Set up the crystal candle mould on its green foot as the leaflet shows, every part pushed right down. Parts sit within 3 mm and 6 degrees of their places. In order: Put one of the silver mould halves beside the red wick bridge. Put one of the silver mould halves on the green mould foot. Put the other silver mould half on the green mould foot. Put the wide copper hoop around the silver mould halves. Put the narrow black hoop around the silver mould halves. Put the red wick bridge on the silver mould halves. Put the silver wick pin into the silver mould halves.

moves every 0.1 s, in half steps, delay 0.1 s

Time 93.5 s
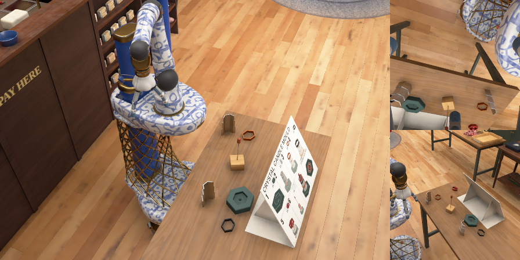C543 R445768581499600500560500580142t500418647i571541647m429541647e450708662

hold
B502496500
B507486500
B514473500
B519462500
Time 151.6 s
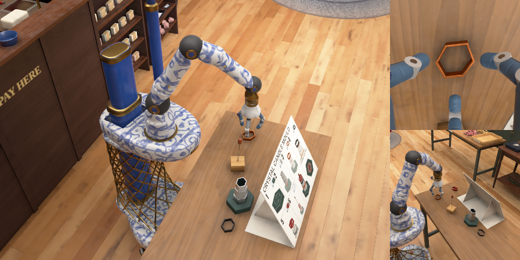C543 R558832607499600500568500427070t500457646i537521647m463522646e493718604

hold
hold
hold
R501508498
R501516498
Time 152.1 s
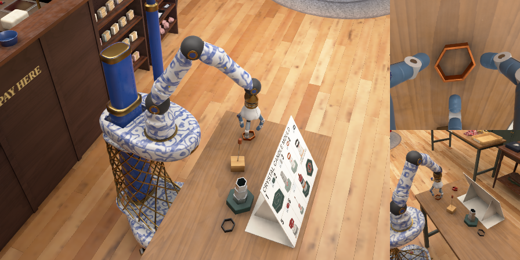C543 R558834607500600500569500427070t500457646i537521647m463522646e495719604

R501522498
R498526499t500502500i497499500m502499500
R500522500t500508500i493496500m507496500
R500518500t500512500i490494500m510494500
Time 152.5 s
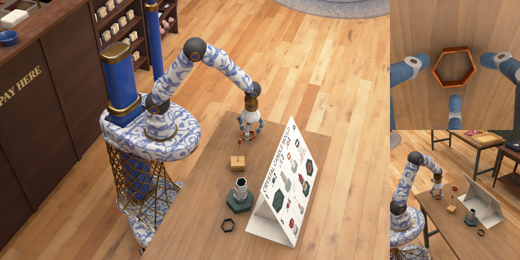C543 R558839607500600500569500427070t500457646i537521647m463521646e497720603

Rt500512500i490494500m510494500
Rt500512500i489494500m510494500
Rt500504499i494496498m506497498
Rt500513495i482489492m518489492
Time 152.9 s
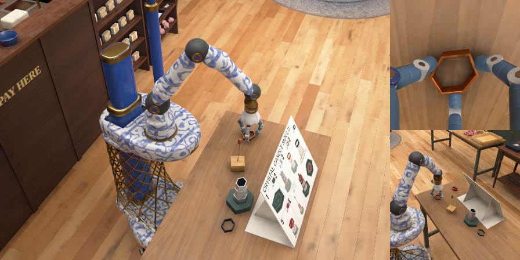C543 R558841607500600500569500427052t500467647i530517648m470518648e499721603

Rt500523490i471483484m529483485
Rt500525489i469482483m531482484
hold
hold
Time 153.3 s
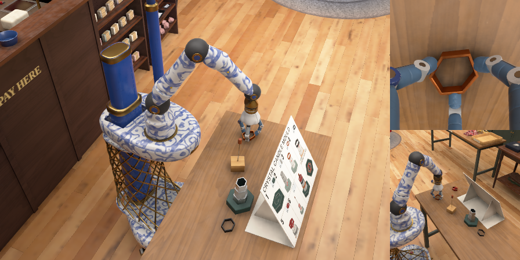C543 R558841607500600500569500427050t500468647i528517646m471517646e499721603

R500478500m530482484
R500452497
R501424488500498500500
R506404475502494501500
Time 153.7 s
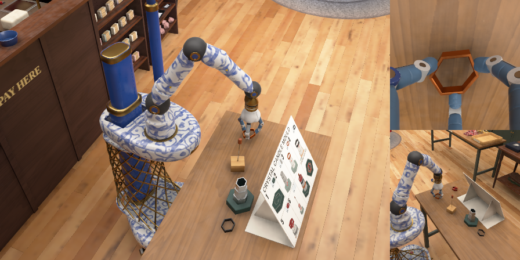C543 R558836607500600500569500427050t500468646i528517646m471517646e496719603

R512402449502490501500
R519414422500488500500
R524438402499486502500
R525458387499484502500
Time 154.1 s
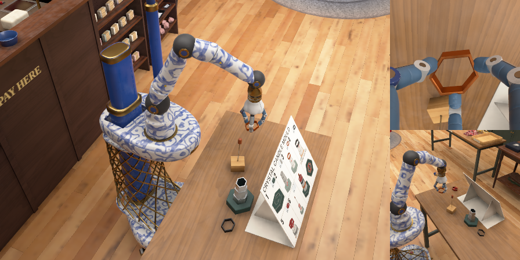C543 R560815596501600500573500432050t500468646i528517646m471517646e487715601

R525472380500484500500
R522476378500486500500
R509478378499484502500e514520446
R495478378498484499500
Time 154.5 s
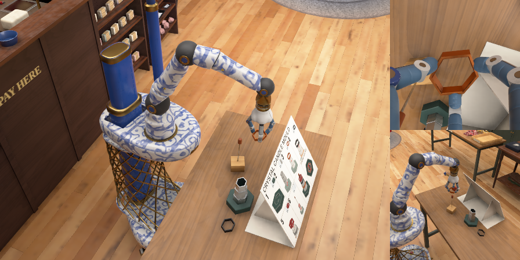C543 R565809573500600501580501440050t500468646i528517646m471517646e491719592

R479478379498484499500
R464478385500484500500
R451478391498486499500
R441480391498486499500
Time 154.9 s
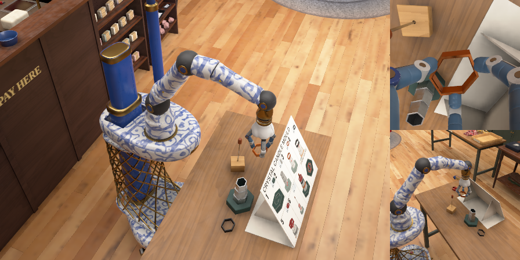C543 R560803544499600501588501452050t500468646i528517646m471517646e490722581

R437484396499486502500
R439492400499488502500i471481484
R448506415498492499500
R459522434498494499500
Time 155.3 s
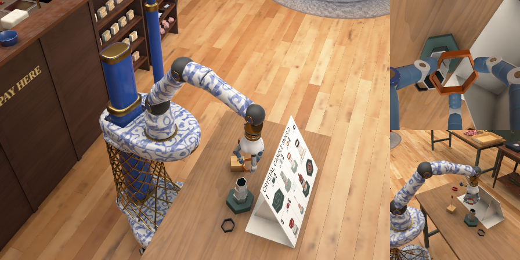C543 R546800520499600501592501462050t500468646i528517646m471517646e486723573

R476530461
R490530483499498502500
R496518495
hold
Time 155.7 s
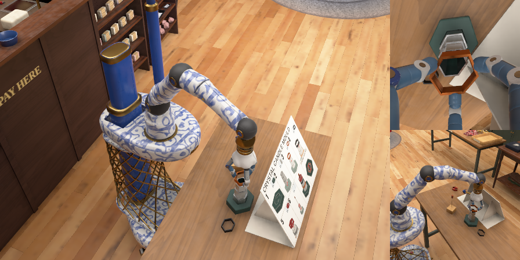C543 R540806510499600500594501465050t500468646i528517646m471517646e485726568

hold
hold
R499504502
R498508503498500499500
R498508503
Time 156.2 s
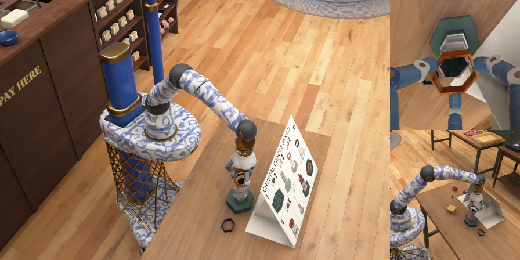C543 R540807510499600500594501465050t500468646i528517646m471517646e485726568

R499510502
R500516500
R500524500
R499528502
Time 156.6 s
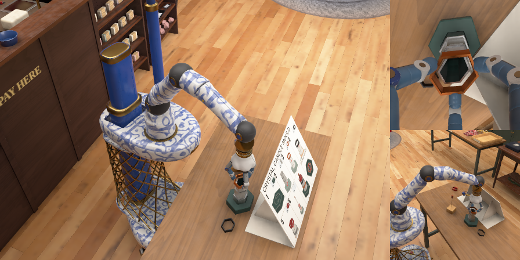C543 R540810511499600499594500465050t500468646i528517646m471517646e485726568

R500530500
R500526500
R500522500
R500522500
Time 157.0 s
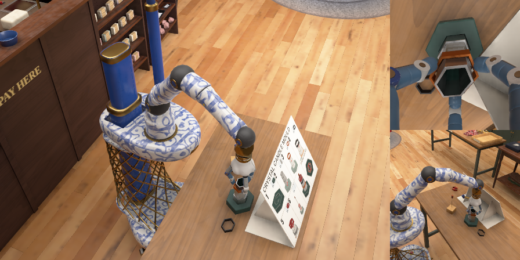C543 R540817511499600499594500465050t500468646i528517646m471517646e485727566

R500526500
R500532500
R499536502
R499530502
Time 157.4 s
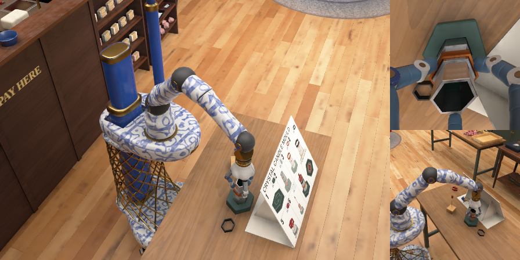C543 R540823511499600499594500465050t500468646i528517646m471517646e487729565

R500518500
R500510500
hold
hold
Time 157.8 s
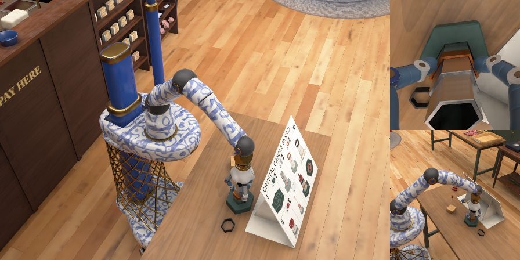C543 R540827511499600499594500465050t500468646i528517646m471517646e487730564

R500500500t500513496i484490494m516490494
R500498500t500501500i499500500m501500500
Rt500499500i501500500m499500500
Rt500499500i501501500m499501500
Rt500498500i501501500m499501500
Rt500498500i502501500m498501500
Rt500493500i506503500m495503500
Rt500495500i505502500m496502500
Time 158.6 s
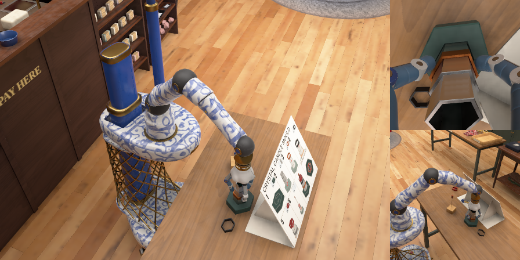C543 R540827511499600499594500465057t500464647i532519647m468519647e487730564

hold
R500496500t500499500
R500478500
R500456500
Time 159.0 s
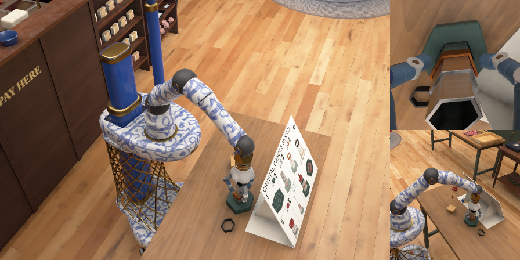C543 R540826511499600499594500465066t500459647i536520647m465521647e487730564

R500432500
R498416499t500501500i498499500m501499500
R493422485i499500500
R486440468502502501500
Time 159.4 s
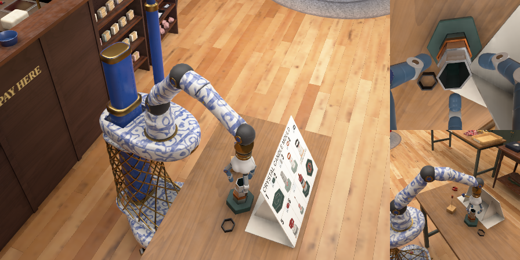C543 R540810510500600499594500465065t500459647i535520647m465520647e485726567

R472462436502504501500
R459486409500504500500
R455518398500506500500
R457546405500508500500
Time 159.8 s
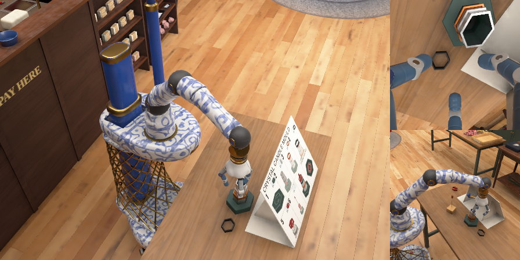C543 R532804495499600500593500462064t500460647i535520647m466520647e484730562

R469576431500506500500
R480598459498506499500m499500500
R490598480498506499500
R497582493
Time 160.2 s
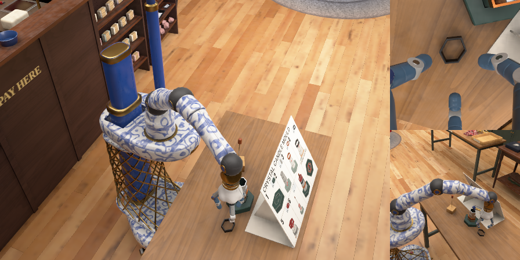C543 R526822482499600501591501458064t500460647i535520647m465520647e484741551

R500560500498502499500
R500540500
R499520502
R500506500
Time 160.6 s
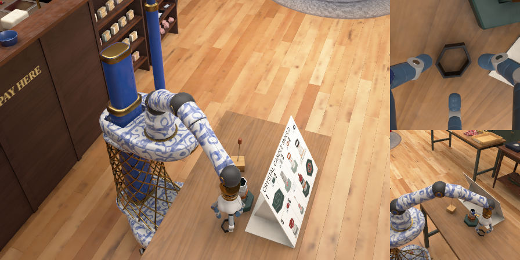C543 R526834482500600500590500457064t500460647i535520647m465520647e485745548

hold
hold
R499508502
R498516503500500503500
R499522502
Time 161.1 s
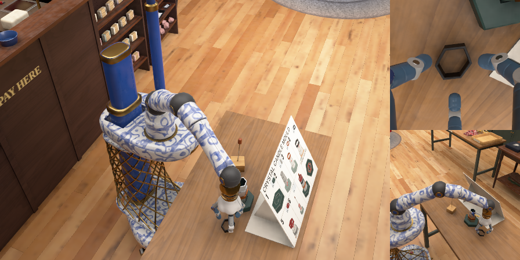C543 R526834482500600500590500457064t500460647i535520647m465520647e485745548

R500526500t500503500i497498500m503499500
R499524502t500508500i492495500m508496500
R499518502t500512500i489494500m511494500
R500510500t500512500i489494500m511494500
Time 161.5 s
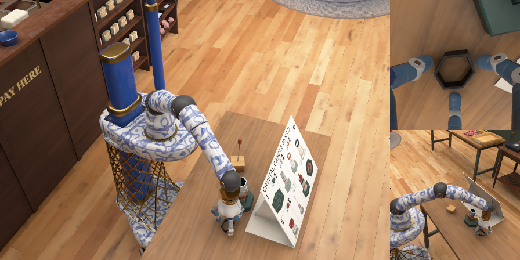C543 R526840482499600500590501457058t500463647i532519647m468519647e486747547

Rt500512500i489493500m511494500
Rt500508497i488493495m511494496
Rt500517492i477486487m522486488
Rt500525487i468481479m531481480
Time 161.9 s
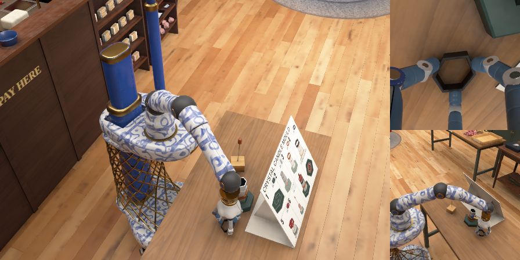C543 R526841482499600500590501457045t500470648i527516648m473516648e486747546

Ri469482481
Rm530483483
Rt500524489i470482483
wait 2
R500476500500498500500
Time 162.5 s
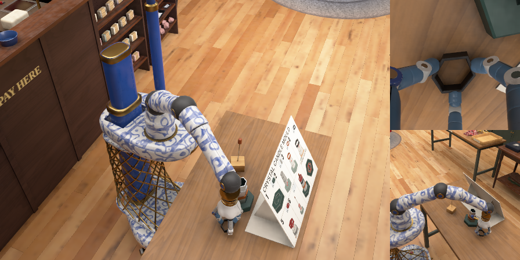C543 R526841482499600500590501457044t500470646i526515647m474515647e486748546

R500450500
R501418506500498500500
R505394511500496500500
R512386528500496500500
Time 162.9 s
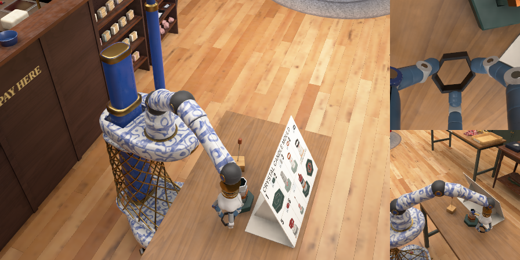C543 R526827483499600500591501458044t500470646i526515647m474515647e485743549

R522392548500494500500
R536414573502494501500
R545442592503494500500
R545468592
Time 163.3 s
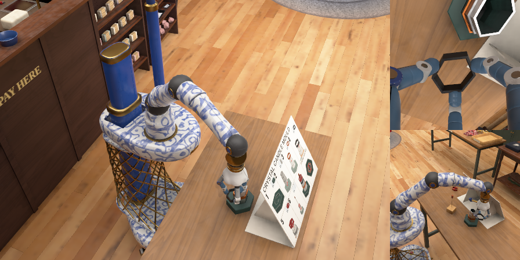C543 R532806495499600499592500462043t500470646i526515647m474515647e484733559

R538488581502498501500
R525510555502498501500
R513522529
R505516511
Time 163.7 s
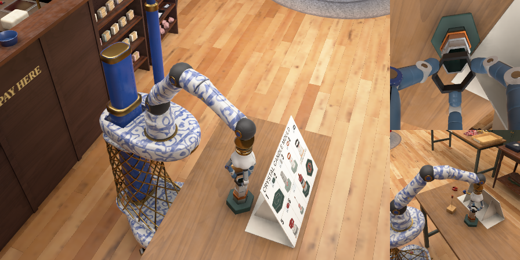C543 R540806510500600500593500464043t500470646i526515647m474515647e485726568

hold
Rm529482482
hold
hold
R500506500
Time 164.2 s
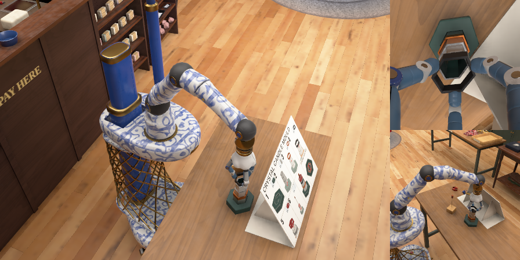C543 R540807511500600500593500464043t500470646i526515647m474515646e485726568

R500512500
R500514500
R500516500
R500518500
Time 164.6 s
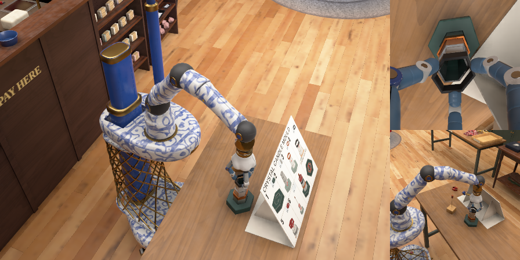C543 R540809511500600500593500464043t500470646i526515647m474515646e485726568

R500520500
R500524500
R500526500
R500524500
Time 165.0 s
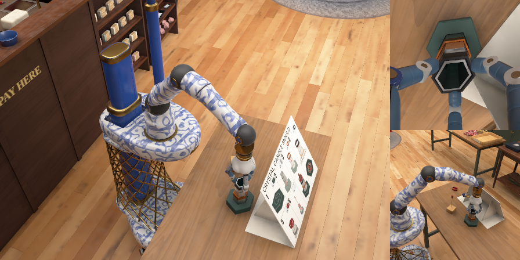C543 R540814511499600500593501464043t500470646i526515647m474515646e486727567

R499516502
R500508500
hold
hold
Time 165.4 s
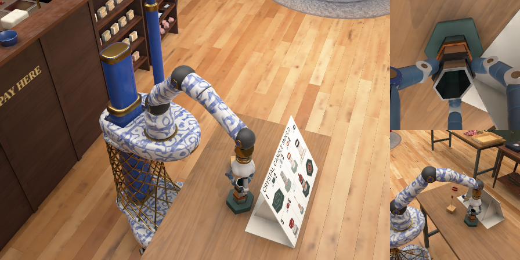C543 R540817511500600500593500464043t500470646i526515647m474515646e486728566

R500500500t500519493i477486488m522486489
R500498500t500506498i492495497m508495497
Rt500499500i501500500m500500501
Rt500499500i501500500m499500500
Rt500499500i501501500m499501500
Rt500498500i501501500m499501500
Rt500495500i505503500m495503500
Rt500494500i506503500
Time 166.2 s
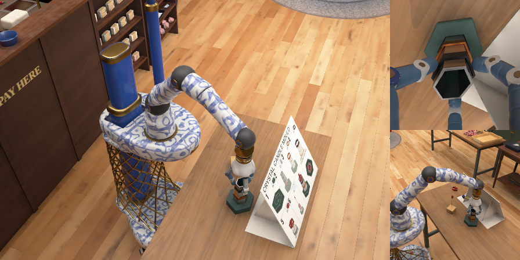C543 R540817511500600500593500464049t500467646i528516647m472516647e486728566

Rt500496500i504502500
R500496500
R500478500
R500454500t500498500i502501500m498501500
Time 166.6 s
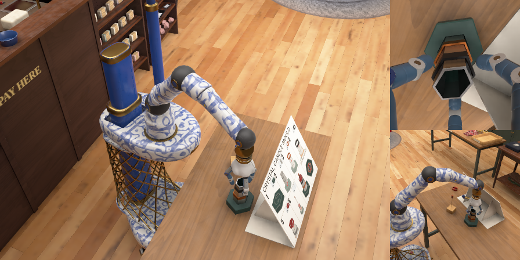C543 R540817511500600500593500464060t500462646i533519647m467519647e486728566

R499420502
R499394504499498502500
R502386524499496502500
R507396549502496501500
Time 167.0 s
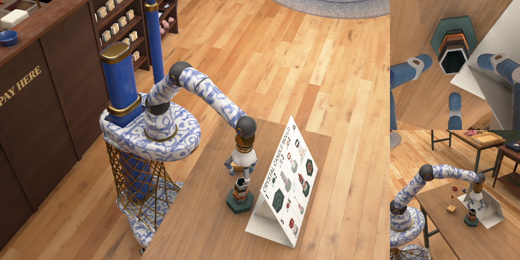C543 R540800511500600499593500464063t500460646i534520647m466520647e484724570

R511432584502496501500
R514476614502494501500
R515508627502494501500
R515526627502494501500
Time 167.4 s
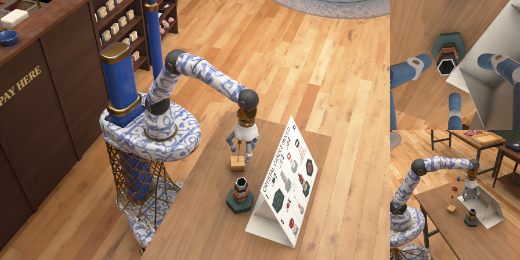C543 R543785529500600500595500468064t500460646i535520647m466520647e480717581

R518534626500494500500
R522536624500494500500
R537536616502494501500
R559538607503494500500
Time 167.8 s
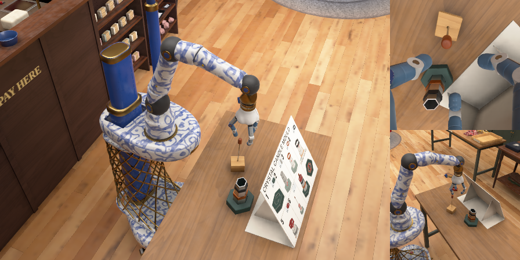C543 R547792556500600499596500472064t500460646i535520647m466520647e476712593

R581538590503494500500e553522489
R597536575503494500500
R611536558501494498500
R620534549501494498500
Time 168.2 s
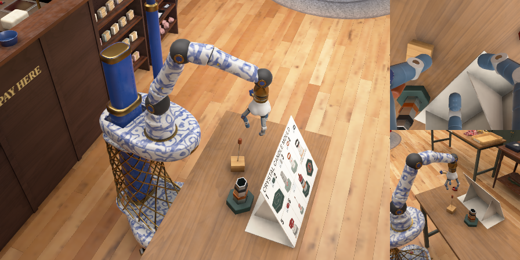C543 R564800577499600500597501476064t500460646i535520647m466520647e487717592

R620536542501494498500
R620542539502494497500
R610558535501494496500
R598574531
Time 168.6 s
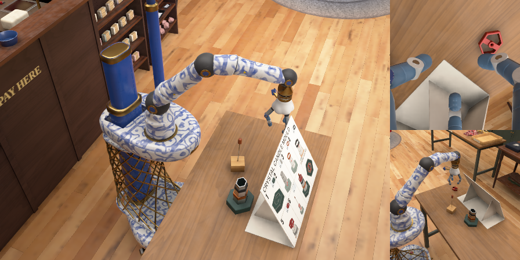C543 R587808586498600500598502480064t500460646i535520647m466520647e511733591

R570584523500496497500
R541584512
R520566502
R508548499
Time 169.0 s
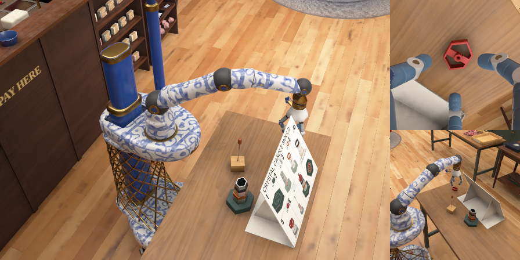C543 R606827593499600500599501483064t500460646i535520647m466520647e526752595

R502524497
hold
R500500497
hold
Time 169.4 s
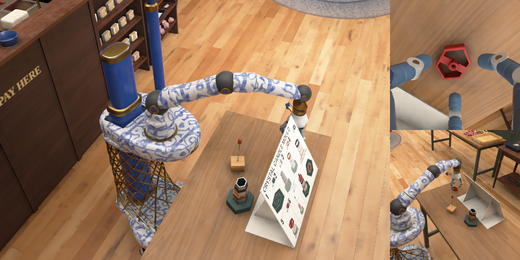C543 R607833593499600500599501484064t500460646i535520647m466520647e527755594

hold
hold
R499508502
R497518500500498500500
R497526500
